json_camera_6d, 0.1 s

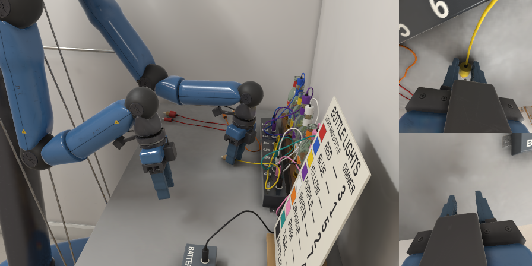R -83 134 1070, 20 90 39, -12 42 -90, 41. L 107 77 1369, -17 84 52, -62 32 -72, 28. Base. Camera 675, 3 -90 -43
{"right": {"position": [-0.083, 0.134, 1.070], "rotation": [0.972, -0.136, -0.193, -0.119, 0.422, -0.899], "gripper": 0.041}, "left": {"position": [0.107, 0.077, 1.369], "rotation": [0.765, 0.442, -0.468, -0.621, 0.317, -0.716], "gripper": 0.028}, "base": [0.000, 0.000, 0.000]}

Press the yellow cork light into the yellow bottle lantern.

{"right": {"position": [-0.083, 0.134, 1.070], "rotation": [0.972, -0.137, -0.193, -0.119, 0.422, -0.899], "gripper": 0.041}, "left": {"position": [0.107, 0.079, 1.370], "rotation": [0.765, 0.444, -0.467, -0.621, 0.317, -0.716], "gripper": 0.028}, "base": [0.000, 0.000, 0.000]}
